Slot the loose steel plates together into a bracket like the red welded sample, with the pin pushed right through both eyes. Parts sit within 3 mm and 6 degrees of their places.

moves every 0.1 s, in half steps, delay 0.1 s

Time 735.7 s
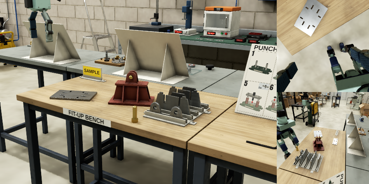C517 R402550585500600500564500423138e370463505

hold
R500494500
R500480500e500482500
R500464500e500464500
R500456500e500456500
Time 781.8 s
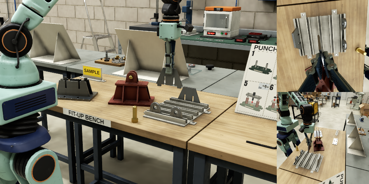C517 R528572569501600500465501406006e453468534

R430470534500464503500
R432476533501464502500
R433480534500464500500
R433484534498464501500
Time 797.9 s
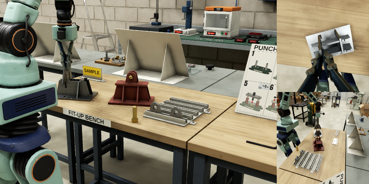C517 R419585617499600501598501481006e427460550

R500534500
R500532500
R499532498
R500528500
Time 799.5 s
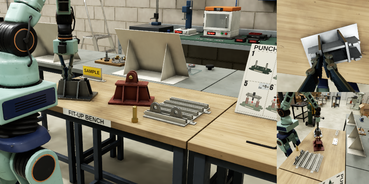C517 R419599617499600501598501481006e430466558

hold
hold
hold
R499500498500500500540
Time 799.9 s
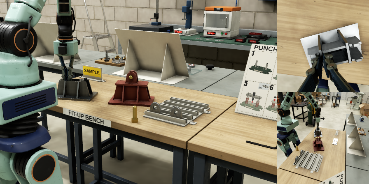C517 R419600617499600501598501481006e430466558

R499500498500500500540
R500500500500500500540
R500500500500500500540
R500500500500500500531
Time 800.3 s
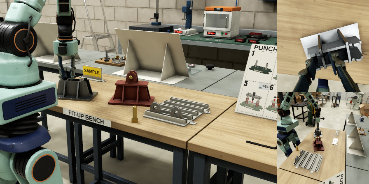C517 R419600617499600501598501481047e430466558

R500500500
hold
hold
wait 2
R500482500
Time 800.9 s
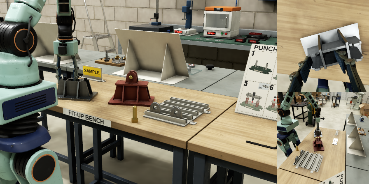C517 R419600617499600501598501481064e430466558

R501460502
R509436505500496500500
R521424514500490500500
R546434527500478500500
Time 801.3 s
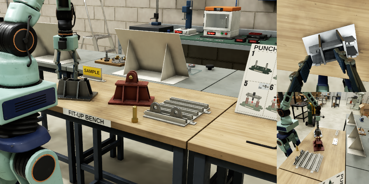C517 R421590618499600501599501483064e429461551

R566456540498468501500
R575480545498466501500e550528512
R578494546500466500500e553534520
R575502545500464500500e550538525
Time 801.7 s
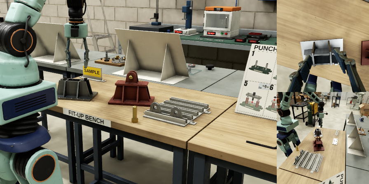C517 R435581626498600500600502506064e438466553

R574508544500464497500e546542527
R574514544500466497500
R575516545502466499500
R575518545502466499500
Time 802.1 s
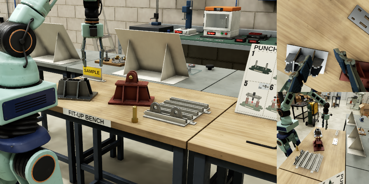C517 R451583636499600499595501533064e448477559

R573520545502466499500
R573522545502464499500
R575524545500464497500
R575526545500464497500
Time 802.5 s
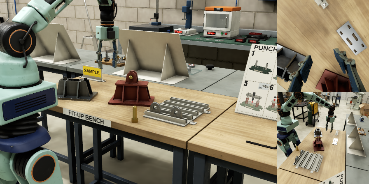C517 R468587646499600499582502557064e456490567

R573530545503466498500
R573536545503466498500
R569540543500468497500
R553546532500474497500
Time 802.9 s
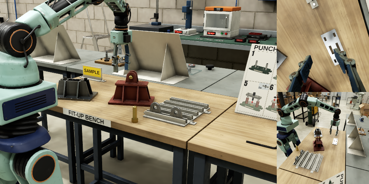C517 R484594656499600499565501576064e460508576

R533544520503484498500
R515524509503492498500
R504508505
R500500503
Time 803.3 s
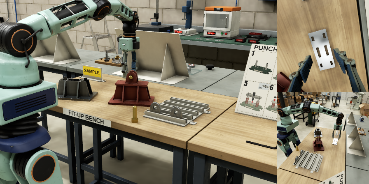C517 R490601660500600500556500583064e460516579

hold
hold
hold
R499512498500500500503
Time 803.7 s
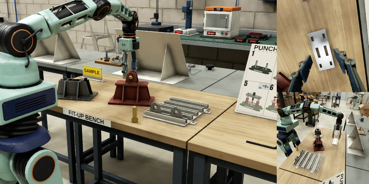C517 R490601660500600500556500583064e460515579

R499526496
R499540496
R499544496
R499540498
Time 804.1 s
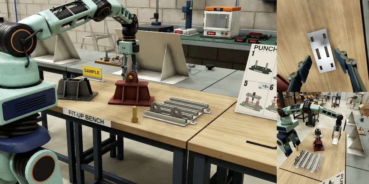C517 R490608659500600500556500583067e461518579

R500530500
R498516501
hold
hold
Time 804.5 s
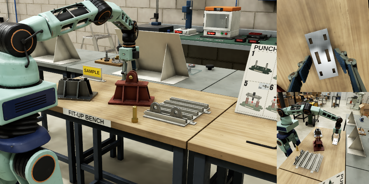C517 R490613659500600500556500583067e461520579

hold
R500500500500500500460
R500500500500500500460
R500500500500500500460
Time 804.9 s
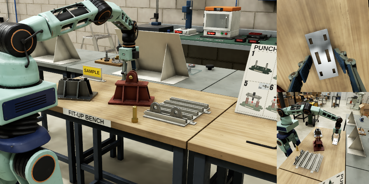C517 R490613659500600500556500583058e461520579

R500500500500500500460
R500500500500500500490
R500500500500500500490
R500500500500500500490
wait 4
R499482498
R494462495500498500500
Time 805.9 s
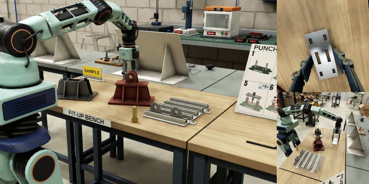C517 R490613659500600500556500583058e461519579

R473442481500494500500e508442471
R450434465500492500500
R435438455500488500500
R424446448500486503500
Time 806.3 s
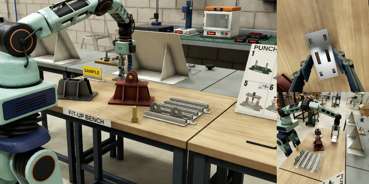C517 R482602654501600501552499585058e462502570

R420456446500486503500
R420462446498486501500
R417464445498484501500
R417466445497484502500e479444460
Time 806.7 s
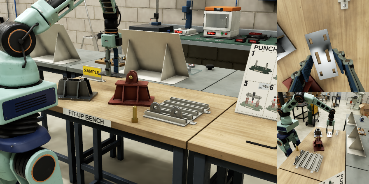C517 R465593642501600501542499591058e458485560

R417468445497486502500e477448460
R416470444498486501500e472448461
R414472445498484501500
R414476445498484501500
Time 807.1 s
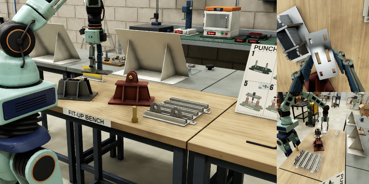C517 R447587629501600501531499595058e451474551

R417486445498484501500
R424498448500486503500
R443514463500490503500
R470524480498494501500
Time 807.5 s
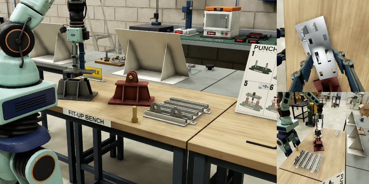C517 R430586617501600501521499598058e444467546

R488520494
R497506500
hold
hold
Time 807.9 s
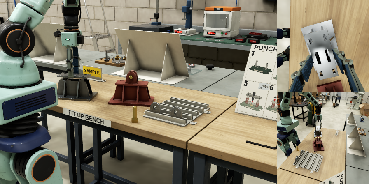C517 R427590616500600500519500598058e445467548

hold
R499502498
R500506497
R500508497
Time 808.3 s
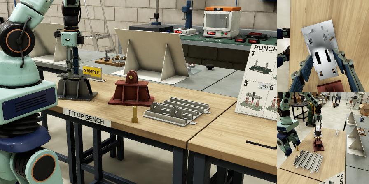C517 R427591616500600500519500598058e445468548

R499508498
R497508500
R500506500
R500506500
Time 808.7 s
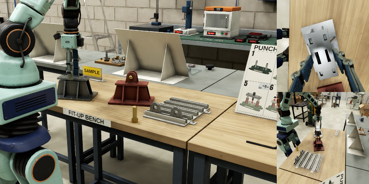C517 R427593616500600500519500598058e445469549

R500508500
R500506500
hold
R502504499500500500500
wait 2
R500498500
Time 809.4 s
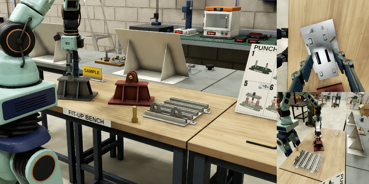C517 R427594616500600500519500598058e445469550

hold
hold
hold
R500500500500500500510
R500500500500500500508
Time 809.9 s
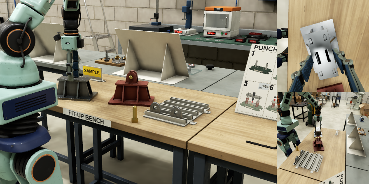C517 R427594616500600500519500598058e445469550

hold
hold
hold
hold
R502484499
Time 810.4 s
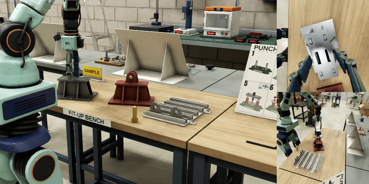C517 R427594616500600500519500598066e445469550

R508466494
R527452479500504500500
R547448463500506500500
R568456450500508500500
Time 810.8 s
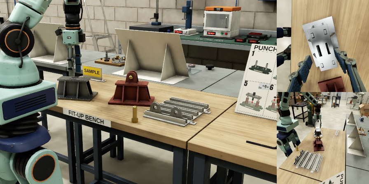C517 R433584611501600500521500598066e443463540

R576472444500510500500
R582486439500512500500
R583492438498512501500
R582496436498510501500
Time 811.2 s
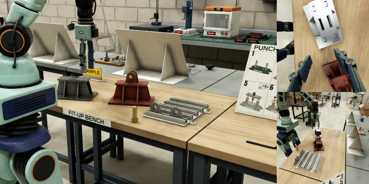C517 R450580598500600501529499596066e442459527

R583500438499510498500e509498455
R583504438499510498500
R583506438499510498500
R583506438499512498500
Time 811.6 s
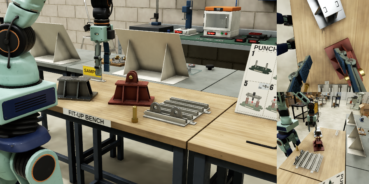C517 R469581585500600501536499593066e444459518

R581506438500512500500
R582508436500510500500
R582508436499510498500
R582510439499510498500
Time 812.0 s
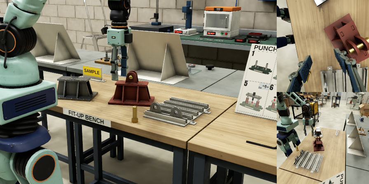C517 R487582571500600501544499590066e448462510

R582512439499510498500
R583514438499512498500
R580518440499512498500e535528470
R576524441499510498500
